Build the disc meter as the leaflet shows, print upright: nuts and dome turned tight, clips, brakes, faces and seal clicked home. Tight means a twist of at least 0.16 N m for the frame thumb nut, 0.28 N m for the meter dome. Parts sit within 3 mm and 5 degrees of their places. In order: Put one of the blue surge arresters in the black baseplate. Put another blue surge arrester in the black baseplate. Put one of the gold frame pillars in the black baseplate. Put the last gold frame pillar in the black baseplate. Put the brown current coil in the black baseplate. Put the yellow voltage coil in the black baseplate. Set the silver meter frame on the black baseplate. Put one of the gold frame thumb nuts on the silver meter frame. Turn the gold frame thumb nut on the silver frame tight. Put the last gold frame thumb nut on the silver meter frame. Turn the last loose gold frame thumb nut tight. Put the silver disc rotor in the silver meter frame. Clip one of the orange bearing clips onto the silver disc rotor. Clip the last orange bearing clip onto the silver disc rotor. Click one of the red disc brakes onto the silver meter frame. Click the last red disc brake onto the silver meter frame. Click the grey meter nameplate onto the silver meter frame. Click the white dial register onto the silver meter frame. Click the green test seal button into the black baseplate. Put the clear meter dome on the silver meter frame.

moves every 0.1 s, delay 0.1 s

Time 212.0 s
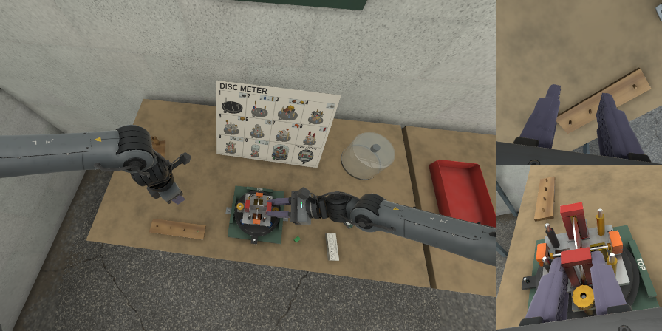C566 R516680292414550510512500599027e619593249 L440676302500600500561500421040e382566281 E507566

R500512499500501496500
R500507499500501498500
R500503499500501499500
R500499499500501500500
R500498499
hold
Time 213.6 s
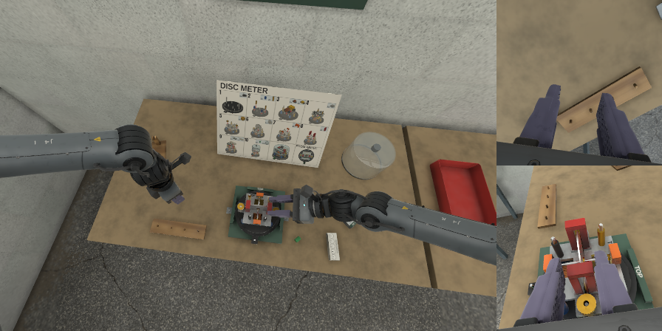C566 R516673292414550512513500599033e621589247 L440675302500600500561500421040e382566281 E507566

R527487503497518492500
R545497505496529487500e524485465
R554506504493537485500e520488466
R554512504490541485500e513492476
R553516503487543486500
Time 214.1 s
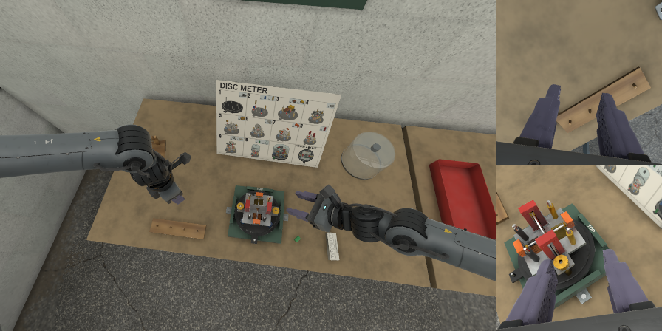C566 R537670294441568543559501580050e632581233 L440675302500600500561500421040e382566281 E507566

R551517501485543488500
R548517499483542490500
R546518498482542493500e491508517
R545519498481543496500e488514519
R545521495480543499500
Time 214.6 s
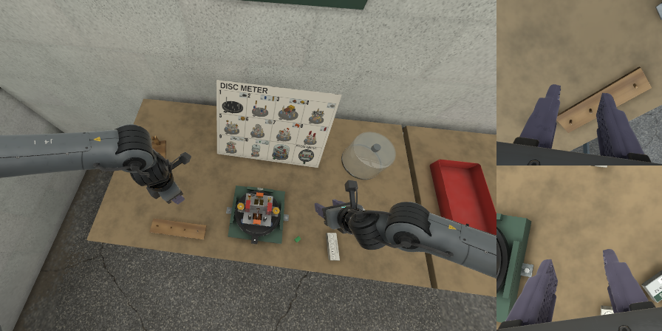C566 R566680293497591541600501504050e631583234 L440675302500600500561500421040e382566281 E507566

R545521495480543502500
R545522494481543505500
R544522493483541508500
R542520494485537509500
R534515495490528508500
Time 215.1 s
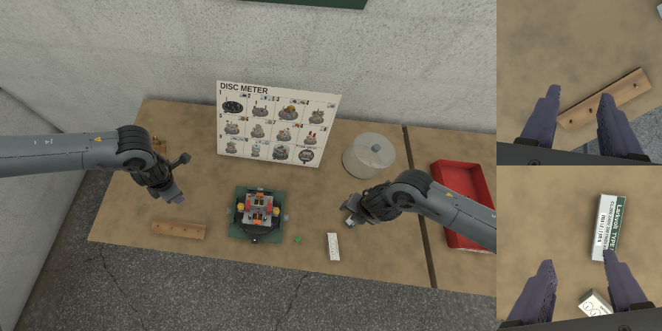C566 R591691290505600505573500432050e629586237 L440675302500600500561500421040e382566281 E507566

R523509498495517505500
R512504499497508502500
R504501500
hold
hold
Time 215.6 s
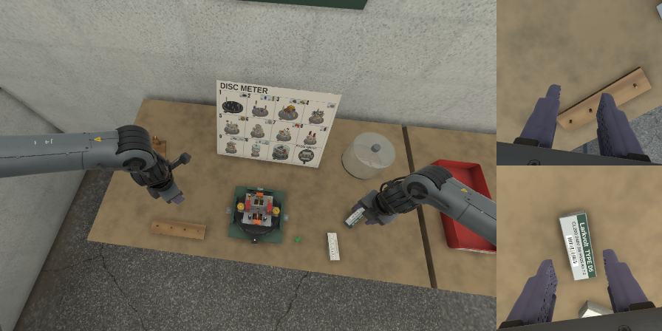C566 R597694289500600500561500421050e630587235 L440675302500600500561500421040e382566281 E507566

R500511500
R500522500501501500500
R500526500
R500525500
R500520500e494508506
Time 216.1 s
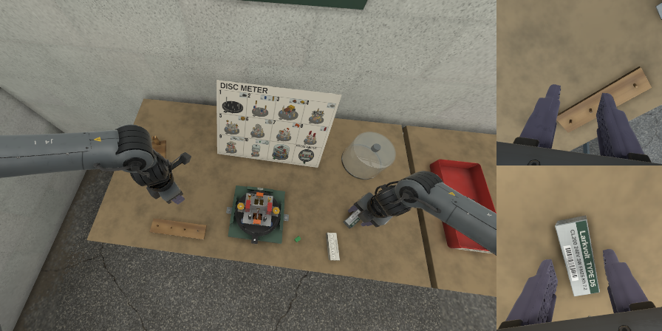C566 R598704290500600500560500420050e627592237 L440675302500600500561500421040e382566281 E507566

R500513500e496503505
R500506500
hold
hold
hold
R500500500500500500471
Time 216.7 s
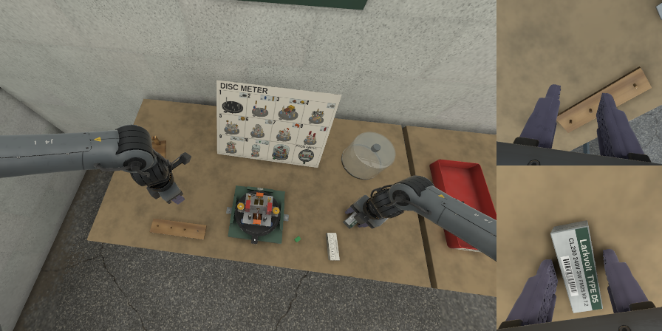C566 R597708289500600501560500420050e626593238 L440675302500600500561500421040e382566281 E507566

hold
hold
hold
hold
hold
R499494500500499500500
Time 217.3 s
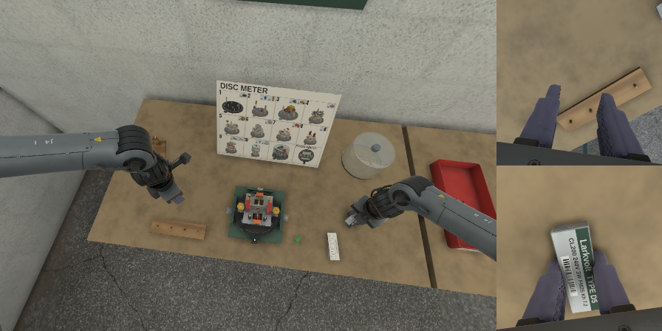C566 R598708289500600500560500420031e626593238 L440675302500600500561500421040e382566281 E507566

R498483500500497500500
R489473500500490500500
R474467499500480500500
R461465499499471500500
R454466498499466500500
